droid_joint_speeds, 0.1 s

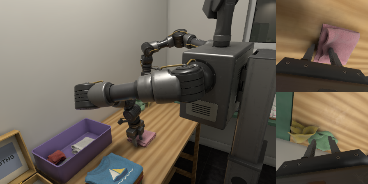R joints 104 24 -118 76 -71 17 102, 615 -259 186, 0 0 -100, -65 76 0, 41. L joints 80 27 -114 117 -56 -22 -2, 396 135 19, 2 -19 -98, 9 -98 19, 47. Torso joints 758. Base. Camera -161 784 662, 59 -71 -37, -78 -63 -4

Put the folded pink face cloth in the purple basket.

[0.00, 0.01, 0.00, 0.00, 0.00, 0.00, 0.00, 0.63, -0.03, 0.06, 0.03, 0.03, 0.10, -0.04, -0.09, 0.61, 0.000, 0.000, 0.000, 0.00]
